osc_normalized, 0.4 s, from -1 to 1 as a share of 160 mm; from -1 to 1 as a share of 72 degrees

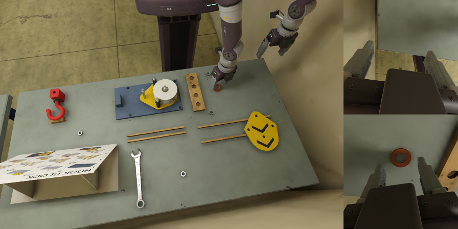R 332 118 44, 0 0 -100, 32 -95 0, 60. L 280 341 150, 1 0 -100, -1 -100 0, 94. Base. Camera 792 -180 816, -39 6 -92, 15 99 0

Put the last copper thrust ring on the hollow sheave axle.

[0.003, 0.001, -0.158, 0.000, 0.000, 0.000, -0.28, 0.000, 0.000, 0.000, 0.000, 0.000, 0.000, -1.00, 0.000, 0.000, 0.000]
